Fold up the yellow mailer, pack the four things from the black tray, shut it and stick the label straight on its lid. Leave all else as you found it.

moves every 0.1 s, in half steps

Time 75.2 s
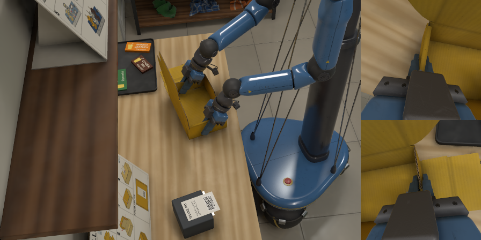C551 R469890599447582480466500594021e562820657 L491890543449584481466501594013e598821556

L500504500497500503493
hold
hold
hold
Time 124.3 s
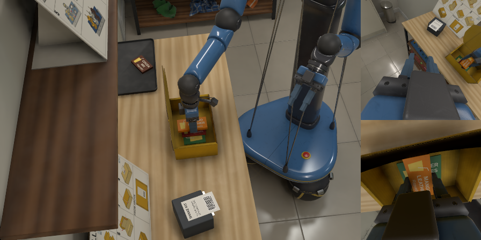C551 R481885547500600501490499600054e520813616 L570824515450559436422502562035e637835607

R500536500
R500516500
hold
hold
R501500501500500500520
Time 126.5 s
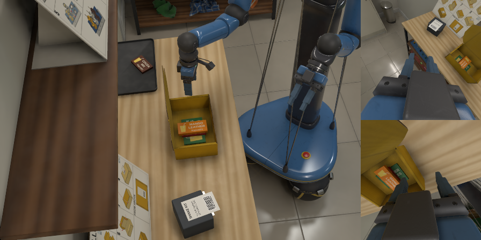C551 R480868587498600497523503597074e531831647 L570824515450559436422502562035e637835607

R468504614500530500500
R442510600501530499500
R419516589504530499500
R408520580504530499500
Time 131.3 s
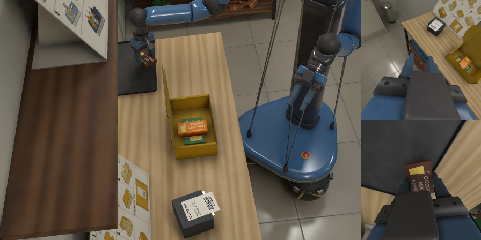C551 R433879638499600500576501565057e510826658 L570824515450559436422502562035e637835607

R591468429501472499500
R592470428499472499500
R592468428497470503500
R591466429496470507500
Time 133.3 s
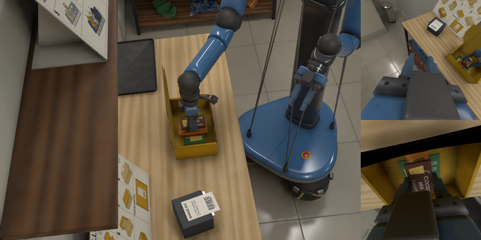C551 R481882547500600500490500600057e520813616 L570825515450559436422502562035e637835607

R500526500
R500510500
hold
hold
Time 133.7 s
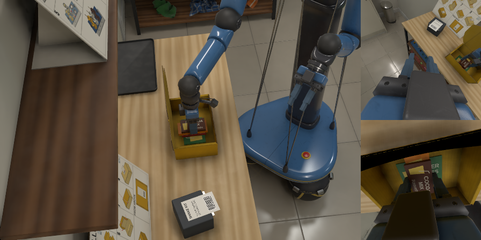C551 R481885547500600500490500600057e520813616 L570824515450559436422502562035e637835607

hold
R500500500500500500510
hold
hold
hold
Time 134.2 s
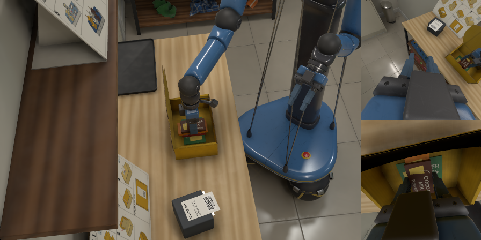C551 R481885547500600500490500600065e520813616 L570824515450559436422502562035e637835607

hold
hold
R500480500 L508498489496512490500
R500444500 L522494466487534473500
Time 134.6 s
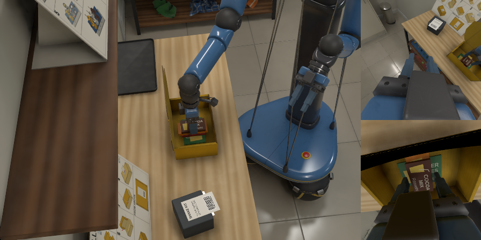C551 R481882547500600500490500600067e520813616 L572824513449560438427508568035e636835606

R501420501499496501500 L530492449481550462500
R504410504496492504500 L536492443478554459500
R507408510490482513500 L535492444480552461500
R512410514483470526500 L532492450481550462500
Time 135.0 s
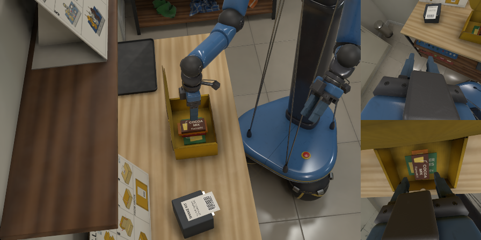C551 R482862548492599493480506598067e523817621 L579823500445567450466537587035e629835591

R514414520479462533500 L532492453481548462500
R519410524475456537500 L533492451480550461500
R519406524474454539500 L533492449478552459500
R517406522472452540500 L535492444480552458500
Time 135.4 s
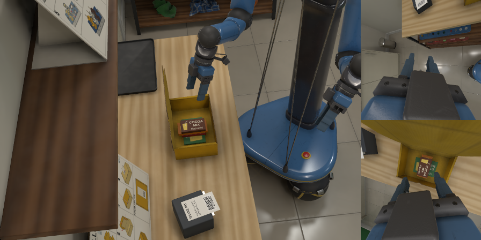C551 R486841553472590467446513583067e532826633 L586821489449576460515554583035e627831573

R517406522472452540500 L530492452481546462500
R519406521472452540500 L517494474490526479500
R517406522472452540500
R519406524471452539500
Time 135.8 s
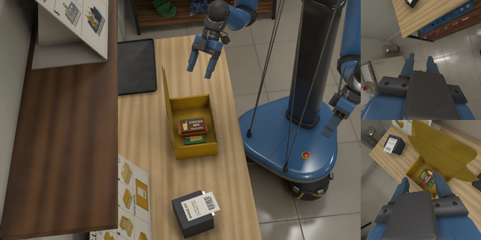C551 R490820558465570438417507555067e538832646 L590820484453580463535555575035e626827564

R516416521474458536500
R509452511485476521500
hold
R500500497
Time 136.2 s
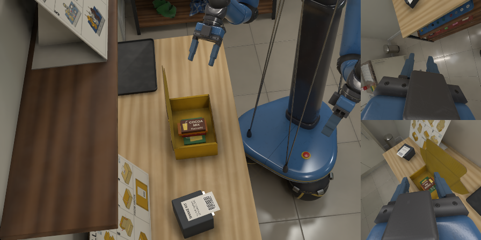C551 R492811560467559426409500541067e540833652 L589820484453580463535555575035e626827564

L500502497
hold
hold
R499498504
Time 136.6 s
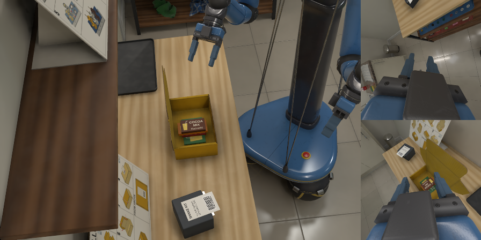C551 R492812560467559426409500541067e540833652 L589820484453580463535555576035e626827564

L500498503
R500500500
hold
hold
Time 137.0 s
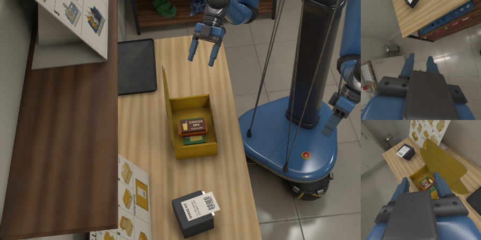C551 R492812560467559426409500541067e540833653 L589820484453580463535555576035e626827564

hold
B500503496
B501510488
B503519477
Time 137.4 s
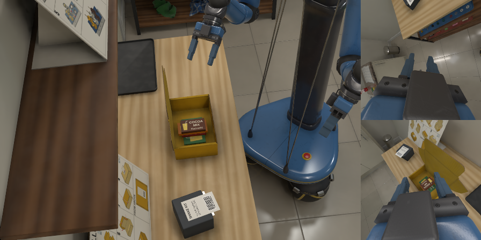C551 R491812562465559427410501544067e541833652 L587820484452580464537555574035e626827562

B505527465
B506535455
B507542447
B509548439
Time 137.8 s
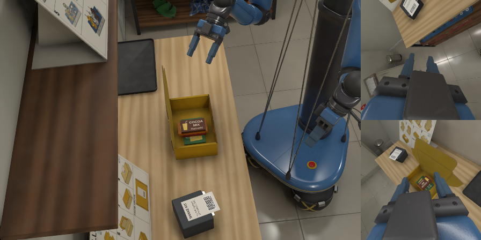C551 R491812565455559433417500556067e552833649 L573820474447580472548555568035e624827548

L501500499 B510552433
B511555428
B512557425
B512558424
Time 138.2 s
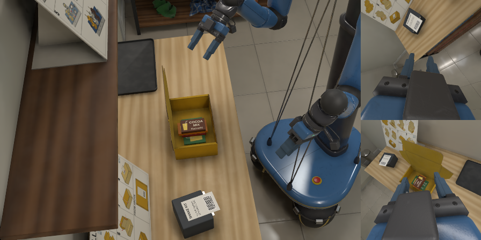C551 R490811573441559445432500574067e568833640 L550820465442580484562555556035e616827526

B512558426
B511557427
B510554431
B509549437
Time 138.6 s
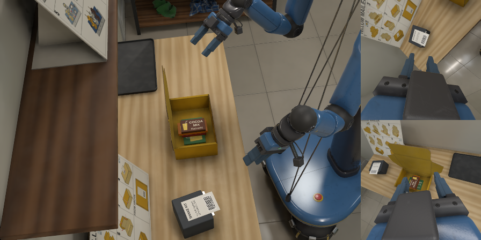C551 R491812579430559459450500587067e582833628 L526820460440580497573555541035e604827506

B508543444
B507537451
B505529461
B503521472
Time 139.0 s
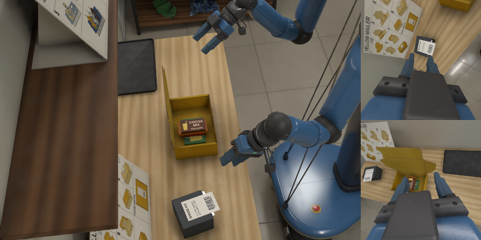C551 R492812583425559470463500593067e590833618 L510820461441580506578555531035e592827494

B502513483
L503496506499500501500
hold
hold
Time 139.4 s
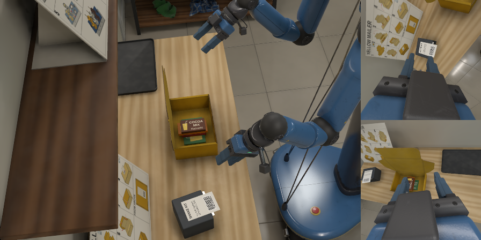C551 R492812584425559471464500593067e591833616 L508820462440580506578556529035e590828492

hold
hold
hold
R487514502516474498463 L475514543504508493495
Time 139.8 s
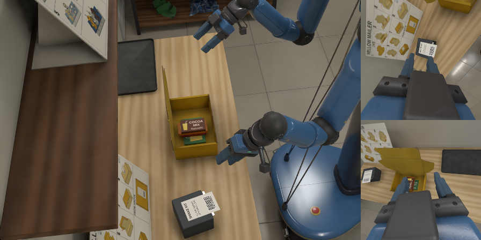C551 R492812584426560470462499592067e591833616 L507821463441580507578555529035e590828492

R476530507531448497500 L450524591507516484500
R468536513534440497500 L439528611507520482500
R468538513534440497500 L439528611508520483500
R472536512535440495500 L441528607508520483500
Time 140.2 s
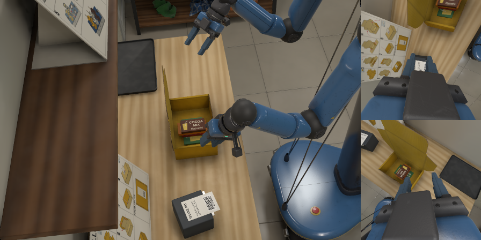C551 R485820586445571457425479562049e580831618 L494827487455587520589542519030e581825497

R475534509537440497500 L443526598508520483500
R475532506535440498500 L439524580508516477500
R473532507534440497500 L431520559507512473500
R466532509534444494500 L428514531507506470500
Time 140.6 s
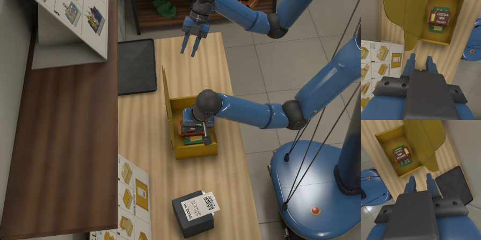C551 R479828588467584457405471515030e566824618 L480833503475592529597523510030e566817502

R459532508530452490500 L432512507504502467500
R452524501521470484500 L441512495502500472500
R448514496514484480500 L448512494501500476500
R446508495511492477500 L462516496501498482500
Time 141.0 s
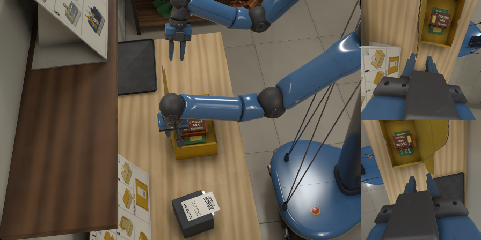C551 R467833588488593465402484490030e549813616 L467836504496595531600501510030e548798500

R446508495508498477500 L480526503501498490500
R448510494505500477500 L492536509500500497500
R460522489504502482500 L494540511499500499500
R477542483504502490500 L497542514
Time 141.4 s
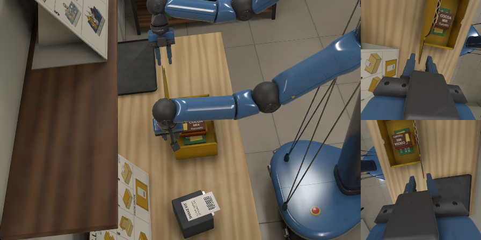C551 R457837586504595469401501489030e534796613 L464844506499595531599497510030e544793501

R490556482501502496500 L500532511
R500554483
R503536489 L501500499
R501514496501500501500
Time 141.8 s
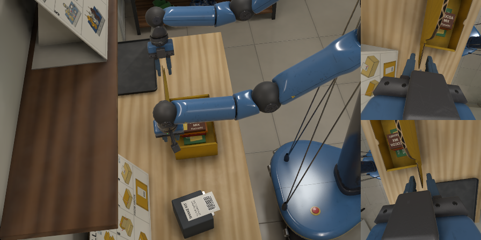C551 R457847583505595469401502490030e533794612 L465848507499595531599498510030e544793502

hold
hold
hold
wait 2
L500498500
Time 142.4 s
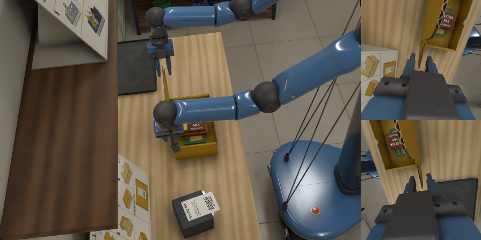C551 R457847583505595470401502490030e533794611 L465848507499595531599498510030e544793501

hold
hold
R503500500500500500470 L500500500500500500470
hold
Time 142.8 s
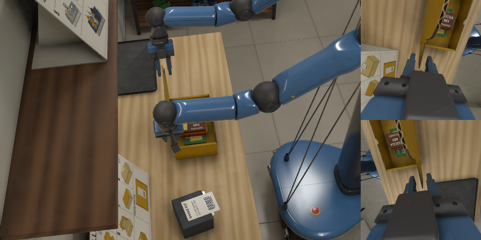C551 R457847583505595470401502490030e533794611 L464848507499595531599498510030e544793501

hold
R500498500 L500498500
hold
hold
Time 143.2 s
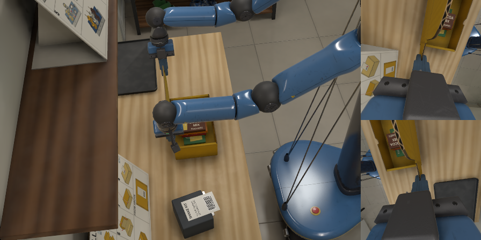C551 R457847583505595470401502490002e533794611 L464847507499595531599498510002e544793501

hold
R506498500500512500500 L504500501500486500500
R513498498500532500500 L511500503499468501500
R518498498500544503500 L518500504500456503500
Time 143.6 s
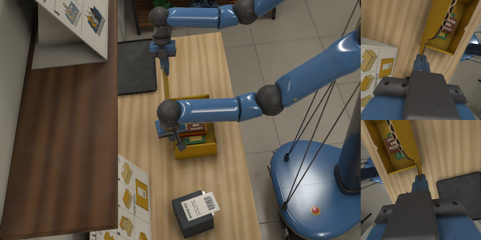C551 R458847583500595470400501506002e536799612 L466847507493595530597499526002e547798502

R523498497500548503500 L521500507500452503500
R524500495499548504500 L523500508500452503500
R523502494499548504500 L521500510500452506500
R521502493497548506500 L520502511500452506500
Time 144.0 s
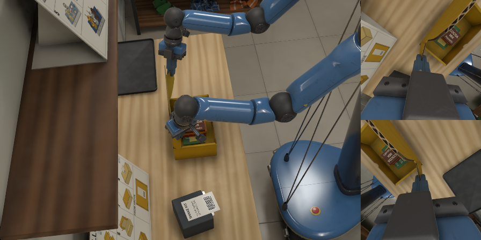C551 R463847582485595472409498542002e547811611 L470847508479595524580502560002e558810505

R521502493497546506500 L519502512502454507500
R523502491496546507500 L520502514503454508500
R524502490497546509500 L521504515503454508500
R522504488496546510500 L521504515504454510500
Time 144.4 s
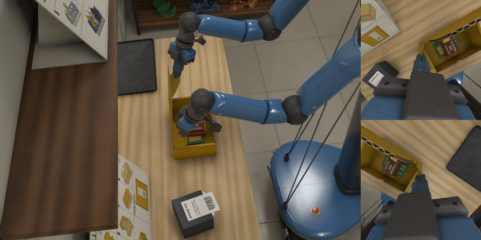C551 R468848580469593478430494572002e558819610 L475848511466593516554505584002e569819509

R522506488493546510500 L520506517503456511500
R522506488492544511500 L519506518504456513500
R521506487492544511500 L519506518506456514500
R520508486490544513500 L517508517507456515500
